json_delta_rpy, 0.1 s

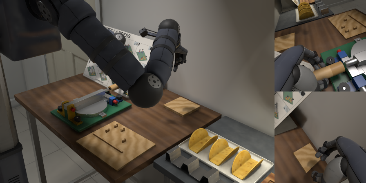R 507 -251 224, 0 0 -100, 91 42 1, 32, tips 15 23 124, 24 70 125, 6 70 125, -10 40 66, -21 39 60. L 460 27 79, -42 -3 -91, -7 100 0, 24, tips 15 -26 124, 23 -64 125, 6 -65 125, -10 -43 56, -22 -42 51. Base. Camera -333 -988 699, 59 66 -46, 75 -67 0

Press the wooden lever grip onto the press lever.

{"left": {"position": {"x": -0.2, "y": -0.4, "z": -0.2}, "grip": 0.10}}
